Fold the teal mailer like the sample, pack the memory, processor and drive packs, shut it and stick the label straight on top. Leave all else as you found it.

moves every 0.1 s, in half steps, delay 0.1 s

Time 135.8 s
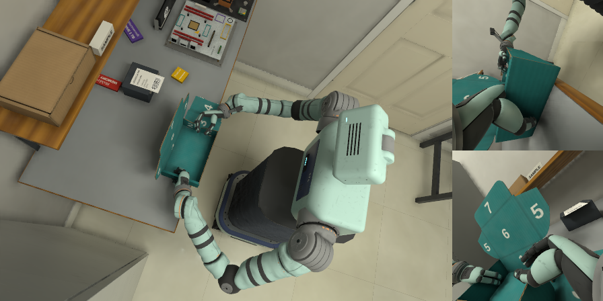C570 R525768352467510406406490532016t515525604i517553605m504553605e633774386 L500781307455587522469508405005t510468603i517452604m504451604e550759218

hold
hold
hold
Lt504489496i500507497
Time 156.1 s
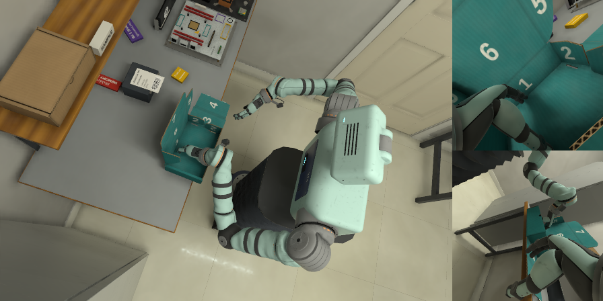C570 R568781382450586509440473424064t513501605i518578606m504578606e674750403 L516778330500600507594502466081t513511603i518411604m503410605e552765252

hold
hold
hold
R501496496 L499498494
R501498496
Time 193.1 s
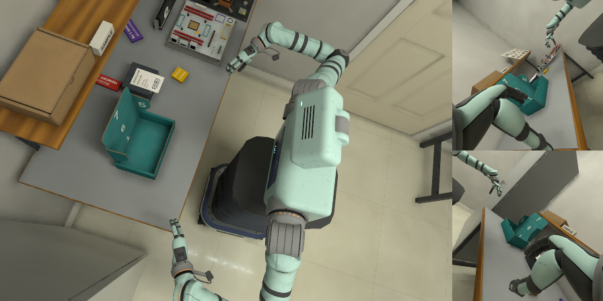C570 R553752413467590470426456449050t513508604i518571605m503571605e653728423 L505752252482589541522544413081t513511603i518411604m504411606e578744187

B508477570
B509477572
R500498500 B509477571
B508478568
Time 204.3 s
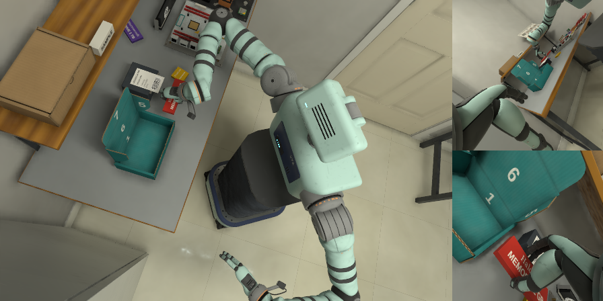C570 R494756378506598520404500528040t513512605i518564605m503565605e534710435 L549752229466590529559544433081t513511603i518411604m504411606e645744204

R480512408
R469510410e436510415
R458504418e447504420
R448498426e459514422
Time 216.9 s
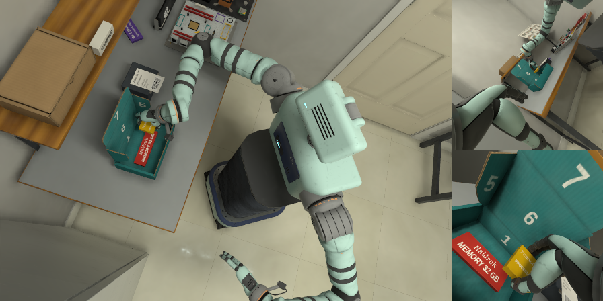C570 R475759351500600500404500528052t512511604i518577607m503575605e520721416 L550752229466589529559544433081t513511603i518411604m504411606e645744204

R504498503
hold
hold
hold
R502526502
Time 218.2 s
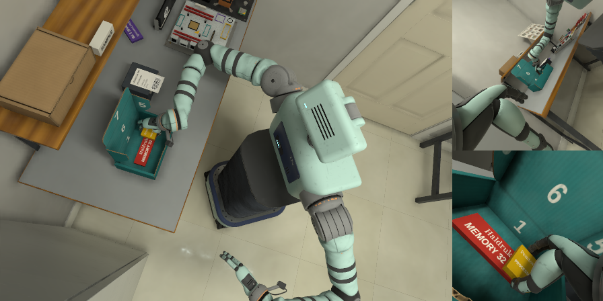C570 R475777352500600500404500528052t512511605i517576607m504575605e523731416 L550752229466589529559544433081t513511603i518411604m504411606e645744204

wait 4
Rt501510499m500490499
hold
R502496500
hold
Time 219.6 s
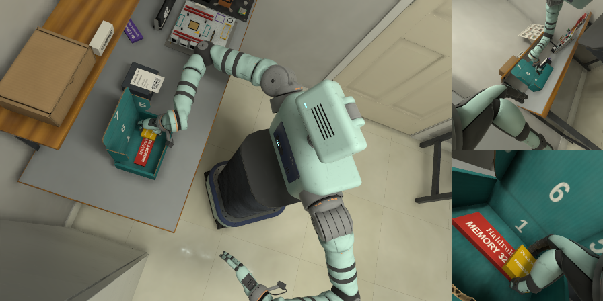C570 R475778351500600500404500528053t513510605i517577607m504576605e523731416 L550752229466589529559544433081t513511603i518411604m504411606e645744204

Rt500498500i500503500m500502500
Rt500492500i500505499m500505500
Rt500486500i500507499m500507500
Rt499488500i500507498m500505500
hold
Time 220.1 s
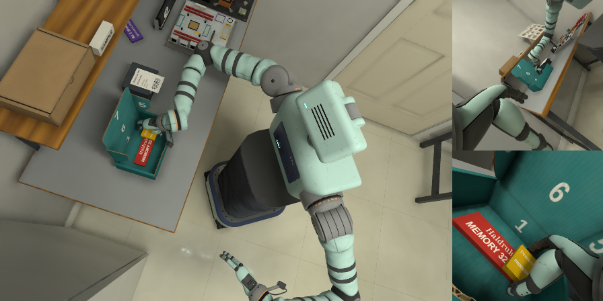C570 R475778351500600500404500528071t513499605i517585606m503582605e523731416 L550752229466589529559544433081t513511603i518411604m504411606e645744204

hold
Ri500501500
Ri501500500
Ri500498500
R500494500i500497500
R502474500
R502450502
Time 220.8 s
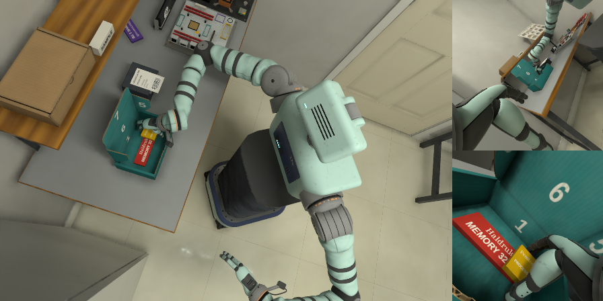C570 R475778351500600500404500528076t512495605i518584605m503583605e523731416 L550752229466589529559544433081t513511603i518411604m504411606e645744204

R502428502500498500500
R504412503500494502500
R508410502497484504500
R510418502494474507500
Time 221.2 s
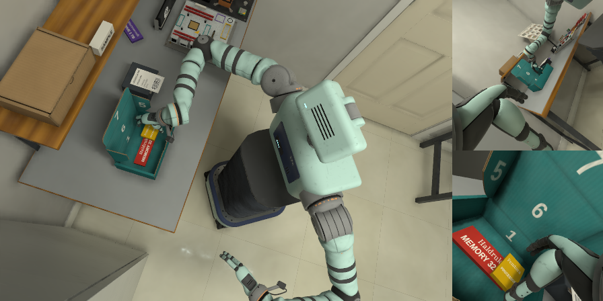C570 R475763352499600500403499526076t512495605i518583605m503583605e521724417 L550752229466589529559544433081t513511603i518411604m504411606e645744204

R512430502494468511500
R514440503494466511500
R514442503494466511500
R513444505494466511500
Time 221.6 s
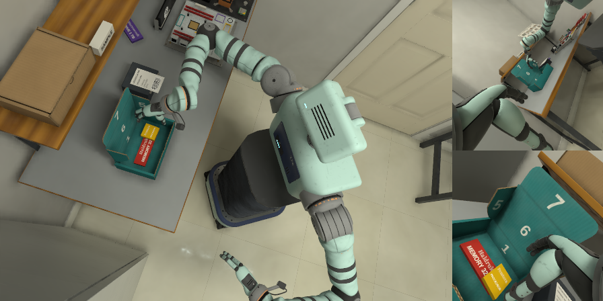C570 R477747351492600494400492503076t512495605i518583605m503583605e525716425 L550752229466589529559544433081t513511603i518411604m504411606e645744204

R518452512494466511500
R527462526494466511500e558478555
R543476550492466511500e592462572
R552490568494468511500e621422580
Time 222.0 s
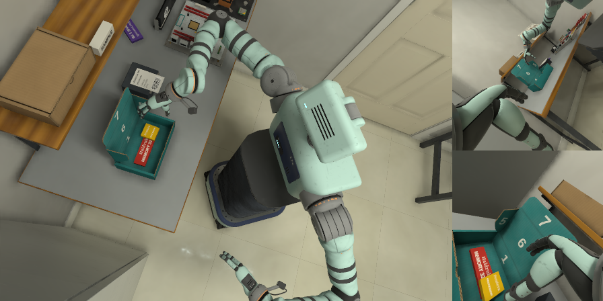C570 R481737354486598487404483477076t512495605i518583605m503583605e534711435 L550752229466589529559544433081t513511603i518411604m504411606e645744204

R545496558496474509500e608386551
R533498537497480505500e580326500
R525500526497484504500e559310461
R527498528497484504500e552364457
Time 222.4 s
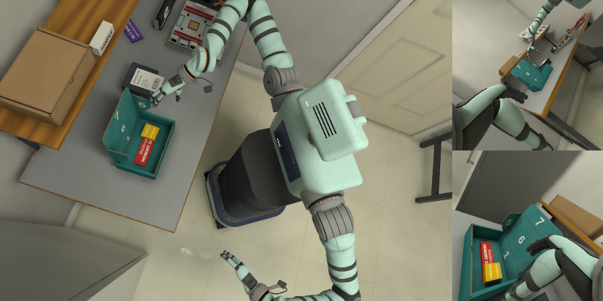C570 R490736366482596480412475459076t512495605i518583605m503583605e557684445 L550752230466589529559544432081t513511603i518411604m504411606e645744204

R534496542495482503500e560422475
R551496561495474505500
R562500576494468509500
R564510574492466511500
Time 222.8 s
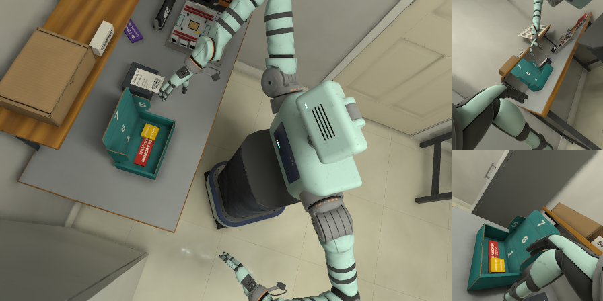C570 R497736375482595475421471446076t512495605i518583605m503583605e571663439 L549752229466589529559544433081t513511603i518411604m504411606e645744204

R560524565492466509500
R553542552494466509500
R549558541496464509500
R547564538496464509500
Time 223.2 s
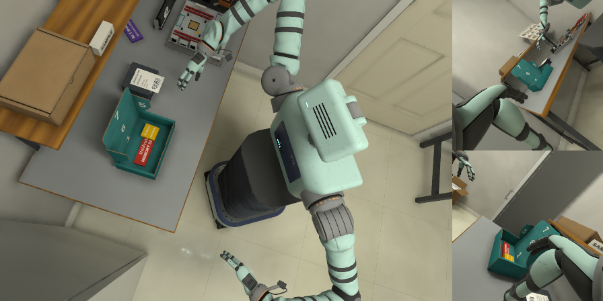C570 R511741389481592465440461430076t512495605i517583605m503583605e583664441 L550752229466589529559544433081t513511603i518411604m504411606e645744204

R540554533496470509500
R523530517497484504500
hold
hold
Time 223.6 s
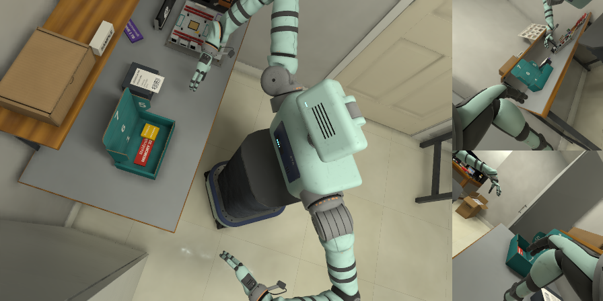C570 R518752396484589458458455421076t512495605i517583605m503583605e579668443 L550752230466589529559544433081t513511603i518411604m504411606e645744204

hold
hold
hold
hold
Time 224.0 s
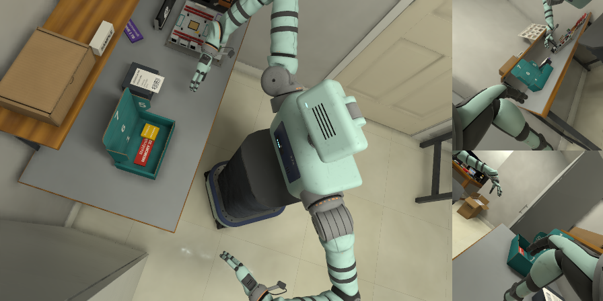C570 R518752395484590458457456421076t512495605i517583605m503583605e579668444 L550752229466589529559544433081t513511603i518411604m504411606e645744204

R500496498
R500496498
hold
hold
B500498500
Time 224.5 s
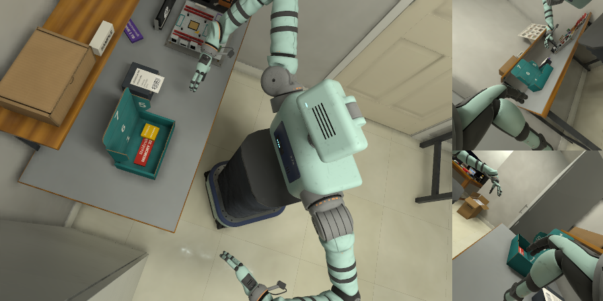C570 R518752395484590458458456421076t512495605i517583605m503583605e578669444 L550752229466589529559544433081t513511603i518411604m504411606e645744204

B499488500
B497473500
B496460499
B496451499
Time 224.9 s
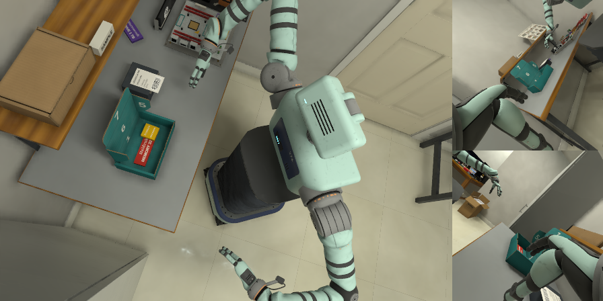C570 R517751401484590459458457421076t512495605i517583605m503583605e578669449 L549753235466589530559545433081t513511603i518411604m504411606e644744210

B496446499
B496447499
B496454499
R504494493 B497466499
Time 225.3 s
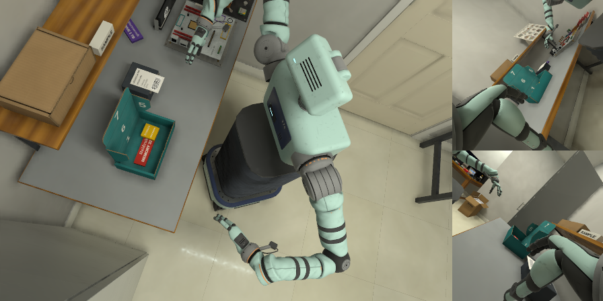C570 R513753427484589458457455421076t512495605i517583605m503583605e574669472 L544751262466590528559544432081t513511603i518411604m504411606e640744232

B498480499
hold
hold
hold
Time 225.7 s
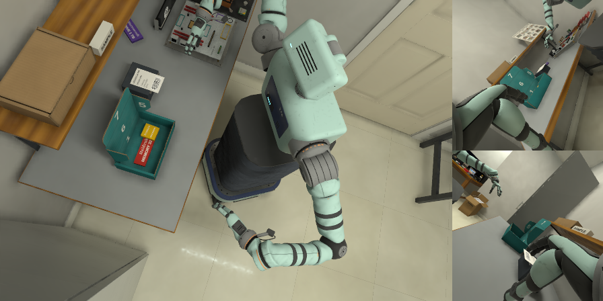C570 R512752434484589458457456421076t512495605i517583605m503583605e573668482 L543752268466590529559544432081t513511603i518411604m504411606e638744242

hold
hold
hold
hold
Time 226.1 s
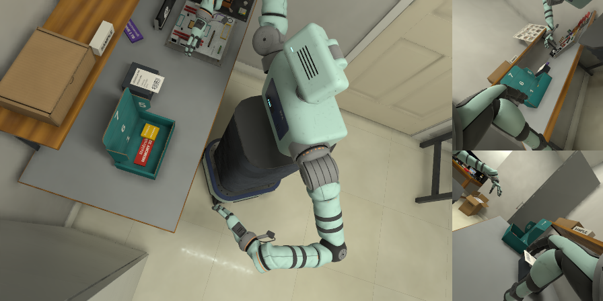C570 R512752434484590458457456421076t512495605i517583605m503583605e573669482 L543752268466589529559544432081t513511603i518411604m504411606e638744242

hold
hold
hold
Re487488493
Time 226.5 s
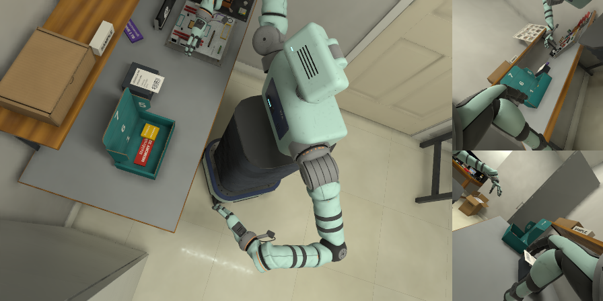C570 R512752434484590459457456421076t512495605i517583605m503583605e573669482 L543752268466589529559544432081t513511603i518411604m504411606e638744242

Re474478487
Re473478484
Re475480483
Re473480482
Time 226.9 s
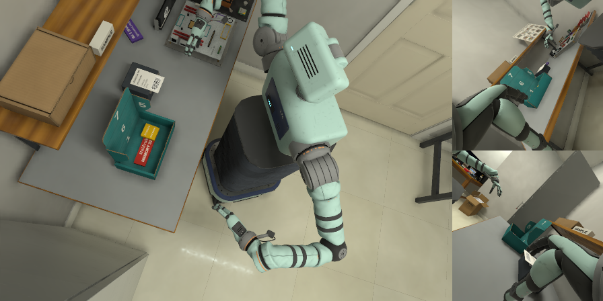C570 R512752434484590459457456421076t512495605i517583605m503583605e569665480 L543752268466589529559544432081t513511603i518411604m504411606e638744242

Re471480480
Re470482478
Re468482475
Re464482474
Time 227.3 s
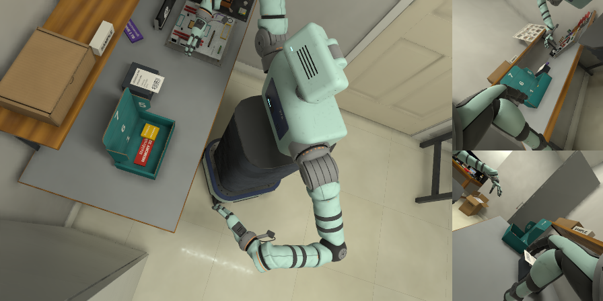C570 R512752434484590459457456421076t512495605i517583605m503583605e562661475 L543752268466589529559544432081t513511603i518411604m504411606e638744242

Re463482472
Re467486473
hold
hold
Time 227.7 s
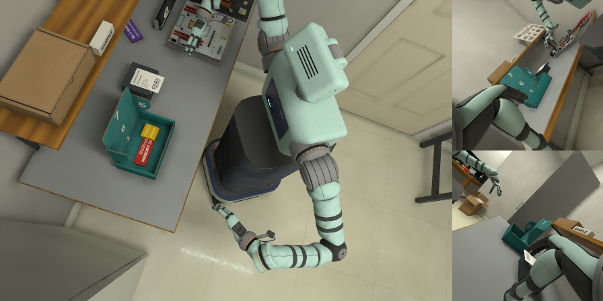C570 R512752434484590459457456421076t512495605i517583605m503583605e555657469 L543752268466589529559544432081t513511603i518411604m504411606e638744242

hold
hold
Re510506510
Re523510519
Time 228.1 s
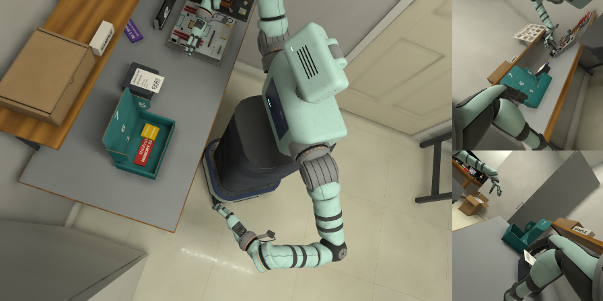C570 R512752434484590459457456421076t512495605i517583605m503583605e554657468 L543752268466589529559544432081t513511603i518411604m504411606e638744242

Re526512522
R497498504t500498500i500503500m500503500e522514521
R465500520502504498500t500495499i500505499m500505500e506520520
R429504537505508497500m500505500
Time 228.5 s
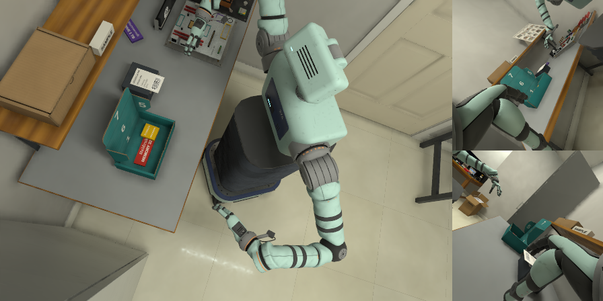C570 R511752435484590459457456421079t512494605i518586605m503585605e559659473 L543752268466589529559544432081t513511603i518411604m504411606e638744242

R413504546507508495500
R409504547507508495500
R409504547507510495500
R411506547509510496500
